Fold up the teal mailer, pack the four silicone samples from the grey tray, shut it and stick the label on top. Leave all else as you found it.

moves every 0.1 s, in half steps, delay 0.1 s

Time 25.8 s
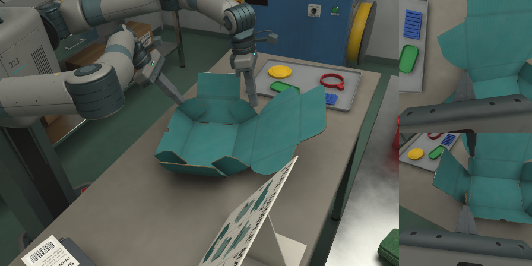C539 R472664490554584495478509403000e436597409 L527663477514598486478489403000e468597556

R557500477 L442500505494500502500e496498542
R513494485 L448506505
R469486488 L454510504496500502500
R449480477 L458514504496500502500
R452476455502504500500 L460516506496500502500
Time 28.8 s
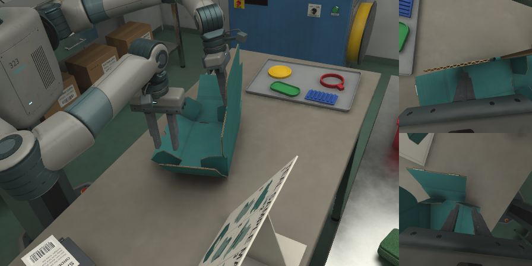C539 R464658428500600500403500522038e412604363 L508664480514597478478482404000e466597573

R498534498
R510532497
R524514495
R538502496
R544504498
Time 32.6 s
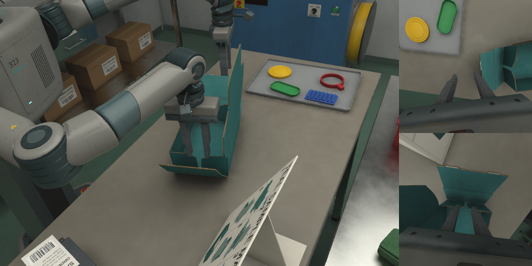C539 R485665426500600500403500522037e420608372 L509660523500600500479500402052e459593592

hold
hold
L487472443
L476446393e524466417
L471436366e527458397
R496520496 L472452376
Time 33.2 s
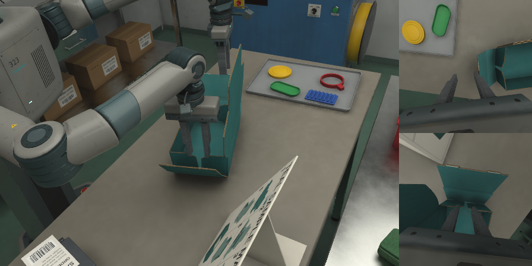C539 R485665427500600499403500522038e420608372 L507655513500600499479499402052e460591588

L477466395
L481478405
L489490411
L498500420500500500503
L500510428
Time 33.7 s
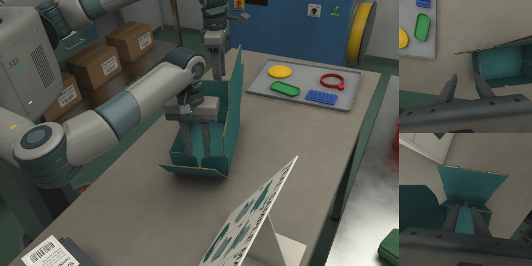C539 R485665427500600500403501522037e420608372 L503649490500600500479500402055e465586566

L495522434500500500507e507508440
L491534439
L489544443498500500511
L489552451
L490556459
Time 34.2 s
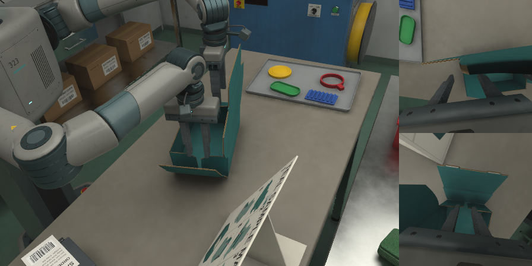C539 R485665426500600500403501522037e420608372 L501655478500600500479500402072e466588556

L493554474
L497546488500500498496
L500542500
L502540508500500500492
L503536512
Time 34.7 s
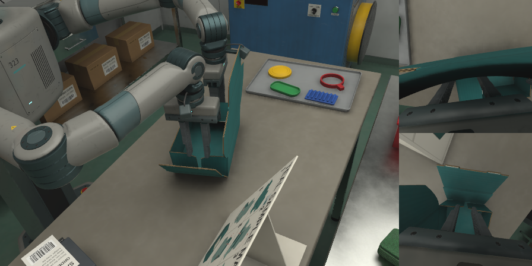C539 R485665427501600500403501522037e420608372 L501665475501600500479500402062e467594553

L501536510500500500491
L501528512e502512506
L501526512500500500491
L503520514
L501520512500500500490
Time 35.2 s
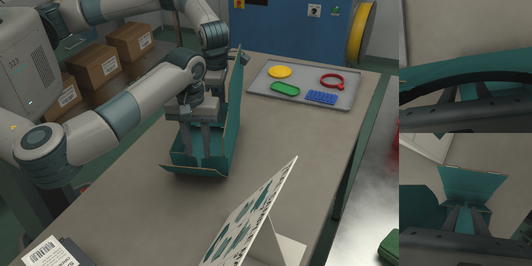C539 R485665426501600500403501522037e420608372 L501671477500600500479500402043e468597555

L503516514
L501518512500500500490
L503522512500500500489
L501532510500500500493
L501542510
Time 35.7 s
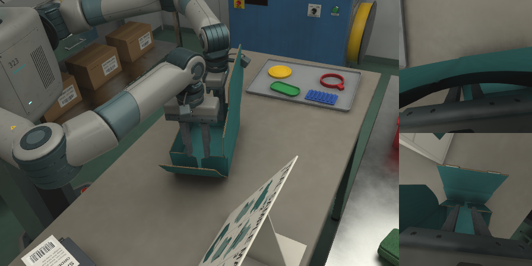C539 R485665426501600500403501522037e420608372 L502675480501600499478500402019e468599558

L502548508502500500497
L502538506
L502522506502500500491
L500508504502500500483
L500506498500500500500
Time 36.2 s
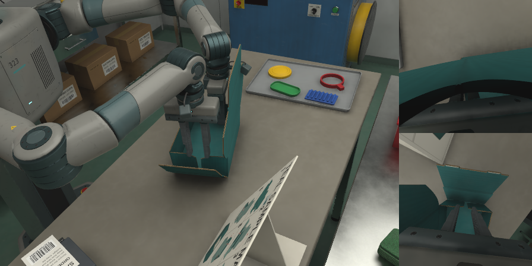C539 R485665426501600500403501522037e420608372 L502681481500600500478500402008e468603558

hold
hold
hold
R496500500
R494482502500496500500
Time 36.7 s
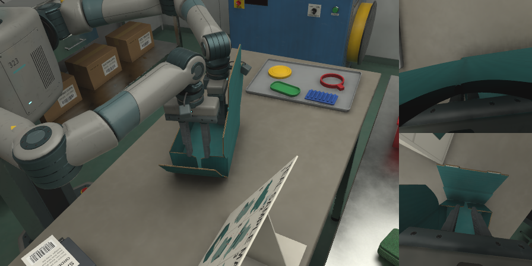C539 R485665426501600500403501522037e420608372 L502681481500600500478500402008e468603558

R494456508494476492500
R493434520489450481500 L498504500
R494438544481422471500
R493458566478406465491
R494482584476396463500e504480508
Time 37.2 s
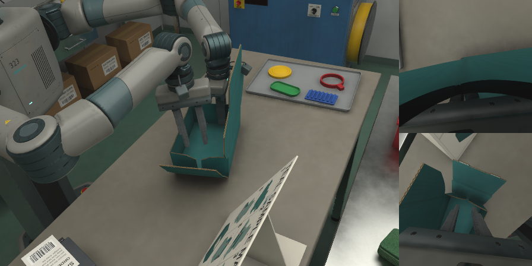C539 R484656430513599494401512491036e419603372 L502681481500600500479500402008e468603558

R495492590476394463491
R497500592476392461500
R497502592476392461491
R495502592476394461500
R495502592476394461489
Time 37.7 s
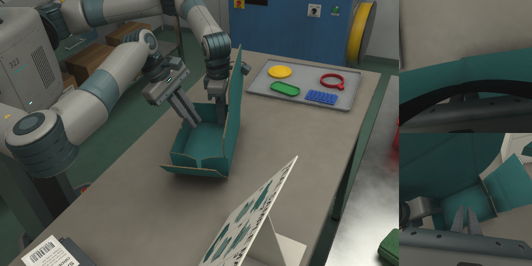C539 R484655449544590499443527422011e420600373 L502681481500600500478500402008e468603558

R495502592476394461500
R495502590476392461500
R497502590476392461500
R499504590476396461500e494512492
R505510590480408465500
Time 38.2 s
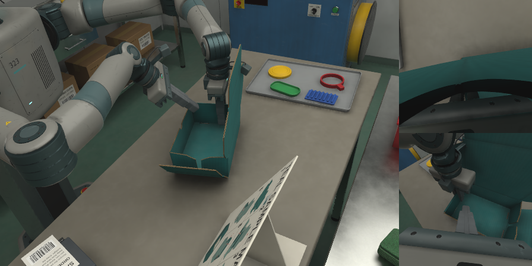C539 R483655469559577526523515404000e418604371 L502681481500600500479500402008e468603558

R512514587483428471500 L498504500
R514514571491454484500
R513514553
R508516530
R503522514
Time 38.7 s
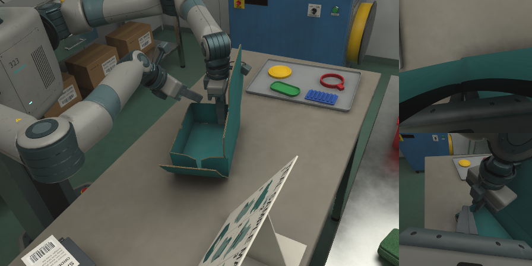C539 R486658484556571543561501421000e421605374 L502681481501600500478500402008e468603558

R500526504
R498528500
R498534500 L498506502
R498542500498500502500 L500506506
R498546500 L499508510
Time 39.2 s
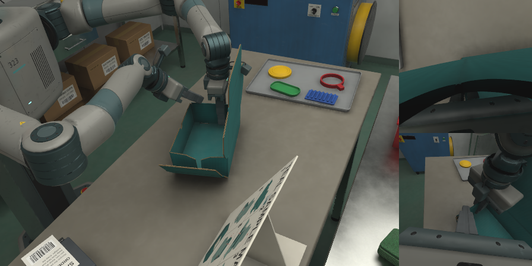C539 R486660485557569544561500421000e422609375 L502681481500600500478500402008e468603558

R498550500 L501510514
hold
L501510512500500500510
L501510512502500500505
L501508510
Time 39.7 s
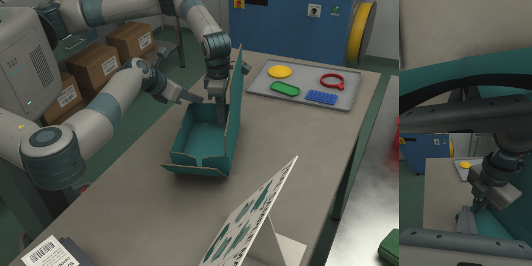C539 R486660485558567545561500421000e421611374 L502682482500600499479500402014e468604559

hold
hold
hold
hold
hold
